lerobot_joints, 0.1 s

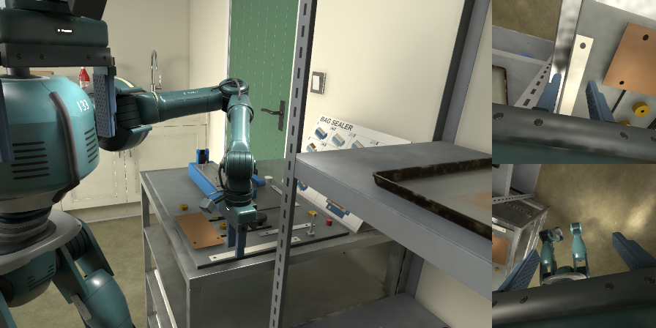R joints 152 35 -120 97 -42 97 -129, 379 -173 383, 0 0 -100, 0 -100 0, 110. L joints 106 54 -124 118 -91 67 -65, 390 237 31, 0 1 -100, -80 60 0, 39. Torso joints 357. Base. Camera 714 -406 481, -41 86 -31, 89 45 5
{"right_j1.pos": 152.3, "right_j2.pos": 35.2, "right_j3.pos": -120.3, "right_j4.pos": 96.7, "right_j5.pos": -41.6, "right_j6.pos": 96.9, "right_j7.pos": -129.3, "right_grip.pos": 100, "left_j1.pos": 106.3, "left_j2.pos": 53.7, "left_j3.pos": -124.4, "left_j4.pos": 118.1, "left_j5.pos": -91.4, "left_j6.pos": 67.2, "left_j7.pos": -65.1, "left_grip.pos": 35, "t1.pos": 357.1, "forward.pos": 0.0, "left.pos": 0.0, "turn_left.pos": 0.0}

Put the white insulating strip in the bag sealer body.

{"right_j1.pos": 152.4, "right_j2.pos": 35.0, "right_j3.pos": -120.2, "right_j4.pos": 96.3, "right_j5.pos": -41.5, "right_j6.pos": 97.2, "right_j7.pos": -129.4, "right_grip.pos": 100, "left_j1.pos": 104.8, "left_j2.pos": 53.7, "left_j3.pos": -124.1, "left_j4.pos": 117.8, "left_j5.pos": -92.5, "left_j6.pos": 66.8, "left_j7.pos": -64.8, "left_grip.pos": 35, "t1.pos": 355.1, "forward.pos": 0.0, "left.pos": 0.0, "turn_left.pos": 0.0}
